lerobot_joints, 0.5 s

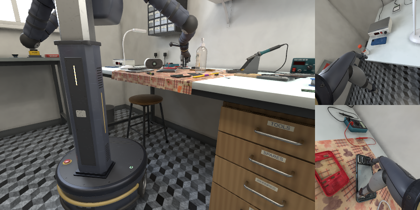R joints 22 54 -28 79 41 -46 27, 577 -477 780, 3 0 -100, 98 -22 3, 96, tips 16 -11 124, 24 106 124, 6 106 126, -10 40 66, -21 39 60. L joints 2 39 7 144 37 -102 27, 392 290 961, 0 0 -100, -100 0 0, 96, tips 15 12 123, 23 -106 124, 6 -106 125, -10 -40 67, -21 -39 60. Torso joints 703. Base. Camera -812 -434 856, 95 12 -29, 12 -99 0
{"right_j1.pos": 21.7, "right_j2.pos": 54.1, "right_j3.pos": -28.0, "right_j4.pos": 78.8, "right_j5.pos": 41.4, "right_j6.pos": -46.4, "right_j7.pos": 26.8, "right_grip.pos": 100, "right_thumb_x.pos": 16.2, "right_thumb_y.pos": -10.5, "right_thumb_z.pos": 123.6, "right_index_x.pos": 23.7, "right_index_y.pos": 105.8, "right_index_z.pos": 124.3, "right_middle_x.pos": 6.2, "right_middle_y.pos": 106.4, "right_middle_z.pos": 125.6, "right_ring_x.pos": -10.2, "right_ring_y.pos": 40.1, "right_ring_z.pos": 66.2, "right_little_x.pos": -21.3, "right_little_y.pos": 39.5, "right_little_z.pos": 59.8, "left_j1.pos": 1.6, "left_j2.pos": 38.9, "left_j3.pos": 7.5, "left_j4.pos": 143.8, "left_j5.pos": 36.8, "left_j6.pos": -102.3, "left_j7.pos": 27.3, "left_grip.pos": 100, "left_thumb_x.pos": 15.1, "left_thumb_y.pos": 12.3, "left_thumb_z.pos": 123.0, "left_index_x.pos": 23.2, "left_index_y.pos": -105.6, "left_index_z.pos": 124.3, "left_middle_x.pos": 6.1, "left_middle_y.pos": -106.2, "left_middle_z.pos": 125.3, "left_ring_x.pos": -9.5, "left_ring_y.pos": -40.3, "left_ring_z.pos": 66.6, "left_little_x.pos": -21.1, "left_little_y.pos": -38.7, "left_little_z.pos": 60.0, "t1.pos": 703.3, "forward.pos": 0.0, "left.pos": 0.0, "turn_left.pos": 0.0}

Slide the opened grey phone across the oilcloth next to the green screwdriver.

{"right_j1.pos": 13.6, "right_j2.pos": 56.7, "right_j3.pos": -24.8, "right_j4.pos": 87.4, "right_j5.pos": 34.5, "right_j6.pos": -48.6, "right_j7.pos": 38.9, "right_grip.pos": 100, "right_thumb_x.pos": 18.4, "right_thumb_y.pos": -10.9, "right_thumb_z.pos": 122.3, "right_index_x.pos": 23.6, "right_index_y.pos": 105.8, "right_index_z.pos": 124.3, "right_middle_x.pos": 6.2, "right_middle_y.pos": 105.5, "right_middle_z.pos": 124.9, "right_ring_x.pos": -10.4, "right_ring_y.pos": 40.2, "right_ring_z.pos": 66.0, "right_little_x.pos": -21.0, "right_little_y.pos": 39.5, "right_little_z.pos": 59.9, "left_j1.pos": 1.6, "left_j2.pos": 38.9, "left_j3.pos": 7.4, "left_j4.pos": 143.8, "left_j5.pos": 36.7, "left_j6.pos": -102.4, "left_j7.pos": 27.3, "left_grip.pos": 100, "left_thumb_x.pos": 15.0, "left_thumb_y.pos": 12.0, "left_thumb_z.pos": 123.1, "left_index_x.pos": 23.1, "left_index_y.pos": -105.7, "left_index_z.pos": 124.2, "left_middle_x.pos": 6.2, "left_middle_y.pos": -106.2, "left_middle_z.pos": 125.3, "left_ring_x.pos": -9.5, "left_ring_y.pos": -40.3, "left_ring_z.pos": 67.2, "left_little_x.pos": -21.3, "left_little_y.pos": -39.2, "left_little_z.pos": 60.1, "t1.pos": 703.1, "forward.pos": 0.0, "left.pos": 0.0, "turn_left.pos": 0.0}
